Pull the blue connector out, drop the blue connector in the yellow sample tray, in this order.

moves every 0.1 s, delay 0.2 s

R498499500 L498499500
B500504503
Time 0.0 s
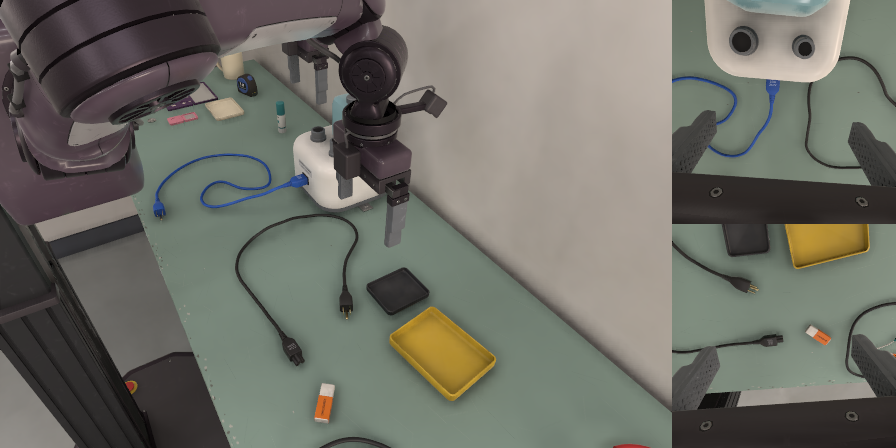C540 R509603378500600500549500413110e467518317 L483605485500600500549500413110e416528514

B500513510
B499525519
B498537528
B497547536
L496500504 B496555542
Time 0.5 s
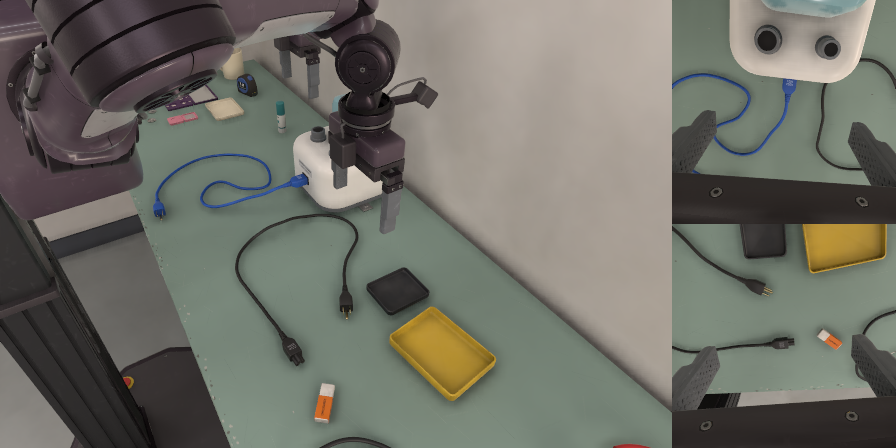C540 R507603388499600501553501415110e467517325 L477604494499600501553501415110e409527520

B496560545
B496561546
B496560546
B496558544
B496552540
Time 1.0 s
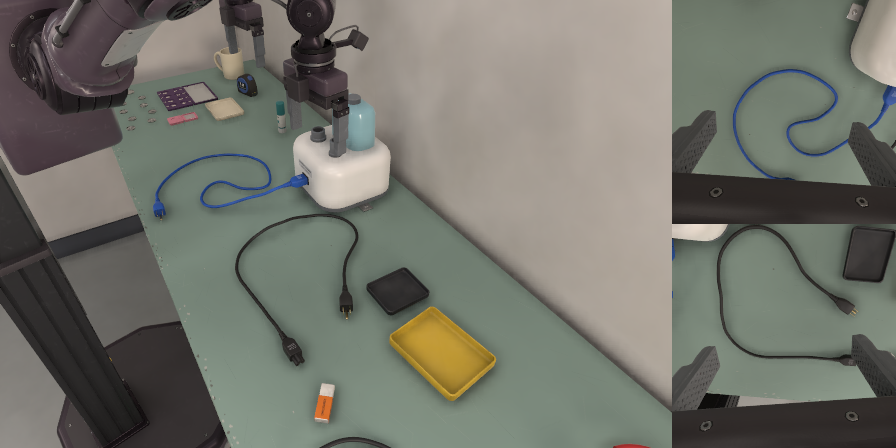C540 R488603436500600500566500425110e461518364 L440605536500600500566500425110e372528547

B497544534
B498534527
B499522517
B500510508
hold
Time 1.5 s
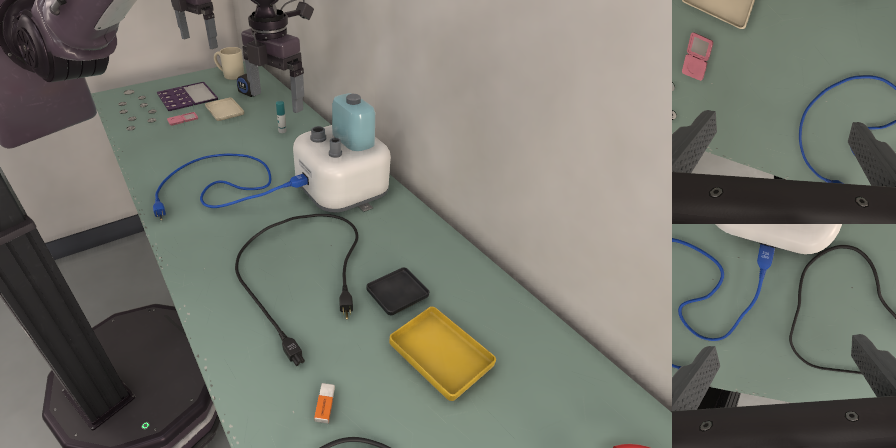C540 R468602471500600500576500435110e450518397 L407605563500600500576499435110e337527566

hold
hold
hold
hold
hold
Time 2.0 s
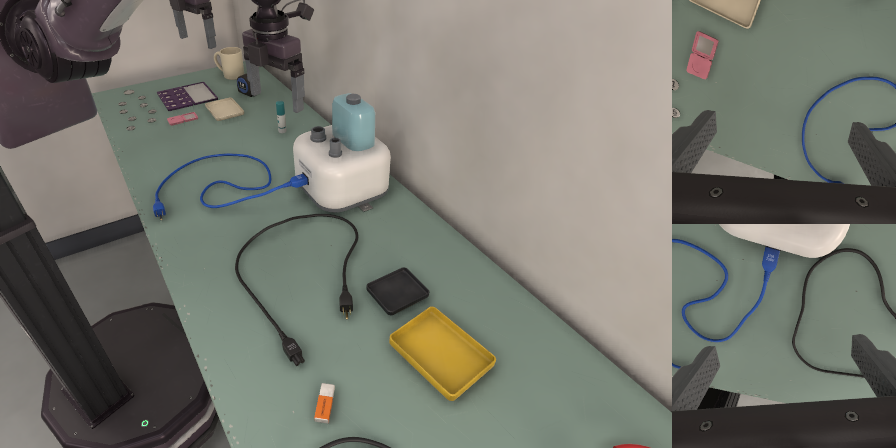C540 R468603471499600500576501435110e449518400 L408605563500600500576500435110e334528567

hold
hold
hold
R498506501502502498486e499499501
R497515504504503495473e499499498
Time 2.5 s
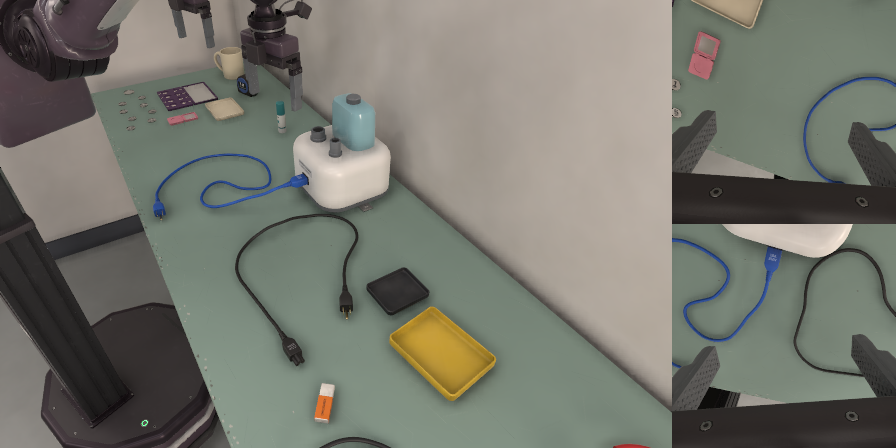C540 R468603471500600500576500435110e449518400 L407605564500600500576500435110e333528567

R496522505506504492500e503507495
R496528506508506491460e507515493
R497532506509507490466e509518495
R497533507509507489466e511518499
R496533508509507489500e512516504
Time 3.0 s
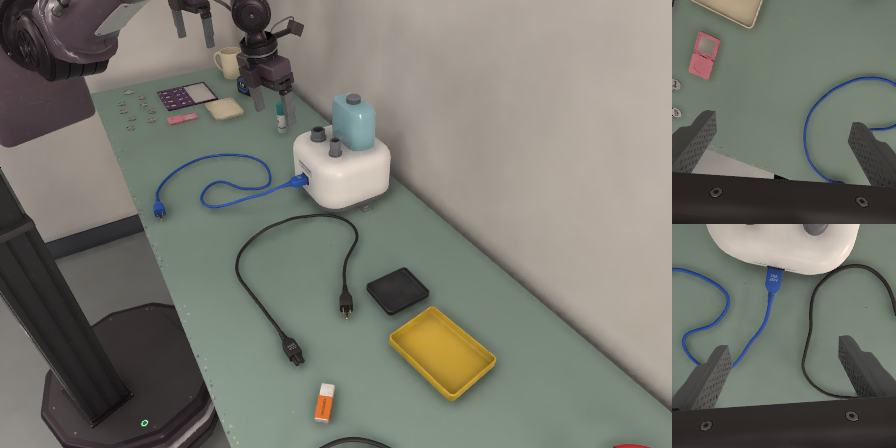C540 R467615474512599510571498429081e450521397 L407605564500600500576500435110e333527567

R496533507509507489500
R496532507510507489500
R496532507510507489500
R496530506509507489500
R497527505508506490500
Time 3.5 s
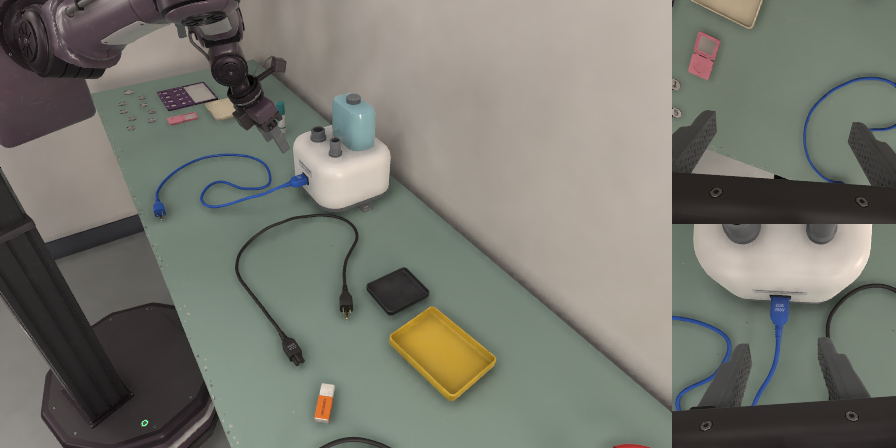C540 R466634478534591523559498420055e457530399 L407605564500600500576500435110e333528567

R496521504506505493500
R497514503504503495500
R498507502502501497500
hold
hold
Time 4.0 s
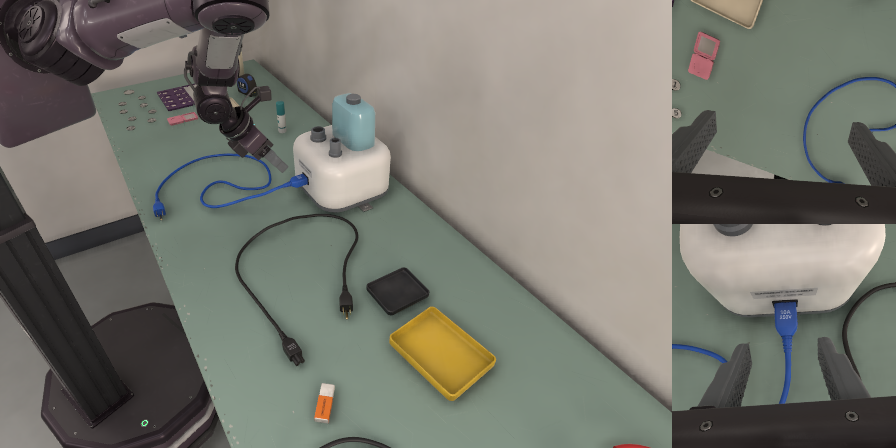C540 R465646481549582529551500414055e464537412 L407605564500600500576500435110e333528567

hold
hold
hold
R498498499
hold
hold
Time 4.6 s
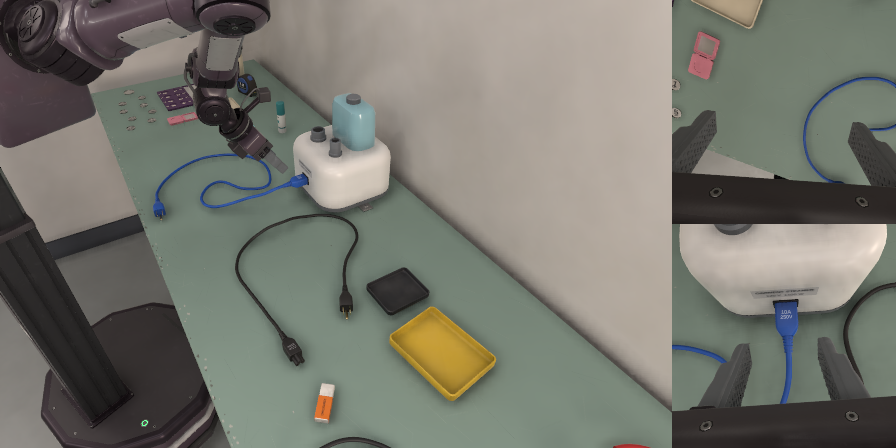C540 R465646481549582529551500414055e464537413 L407605564500600500576500435110e333528567

hold
R503505502
R507512504501501500500e504504513
R510517505
R511520506
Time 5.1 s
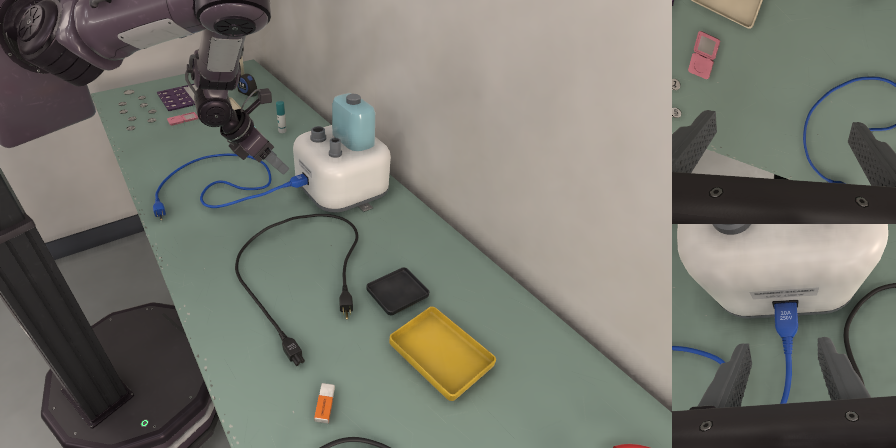C540 R466648481549582529551500414055e465537413 L407605564500600500576500435110e333528567

R511520506500501500500
R510518506
R509516506
R508514505500500500460
R506511504500500500460
